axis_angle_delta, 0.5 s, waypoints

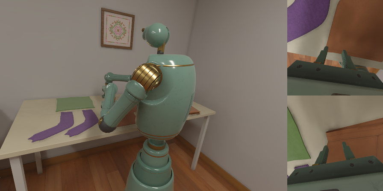R 576 -329 65, 5 -5 -100, -67 -74 0, 45. L 357 18 68, 1 1 -100, -67 -74 -1, 45. Base. Camera -113 843 564, 26 -91 -31, -94 -31 11

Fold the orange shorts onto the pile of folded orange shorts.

right position: 0.5 -0.5 -4.9; rotation: 0.77 0.64 -0.03 1.6
left position: 0.0 0.1 -4.8; rotation: -0.76 0.25 0.60 0.4
base: 0.0 0.0 0.0
